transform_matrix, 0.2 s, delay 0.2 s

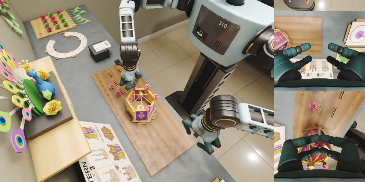R 489 -87 159, 0 0 -100, -94 -34 0, 0, tips 19 -5 109, 19 7 109, -19 7 109, -19 -6 109. L 425 294 210, 1 0 -100, 0 100 0, 36, tips 19 26 110, 19 -26 111, -19 -26 110, -19 26 110. Base. Camera 709 322 789, -30 -47 -83, -85 53 0
right matrix: 0.337 -0.942 -0.001 0.489 -0.942 -0.337 -0.001 -0.087 0.001 0.001 -1.000 0.159; gripper: 0.000; thumb: 0.019 -0.005 0.109; index: 0.019 0.007 0.109; middle: -0.019 0.007 0.109; ring: -0.019 -0.006 0.109
left matrix: -1.000 -0.002 0.007 0.425 -0.002 1.000 -0.001 0.294 -0.007 -0.001 -1.000 0.210; gripper: 0.036; thumb: 0.019 0.026 0.110; index: 0.019 -0.026 0.111; middle: -0.019 -0.026 0.110; ring: -0.019 0.026 0.110
base: 0.000 0.000 0.000

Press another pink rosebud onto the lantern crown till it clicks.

right matrix: 0.349 -0.937 -0.002 0.491 -0.937 -0.349 -0.002 -0.088 0.002 0.003 -1.000 0.166; thumb: 0.019 -0.008 0.109; index: 0.019 0.009 0.108; middle: -0.019 0.007 0.108; ring: -0.019 -0.008 0.108
left matrix: -1.000 -0.002 0.006 0.425 -0.002 1.000 0.000 0.294 -0.006 0.000 -1.000 0.210; index: 0.019 -0.027 0.111
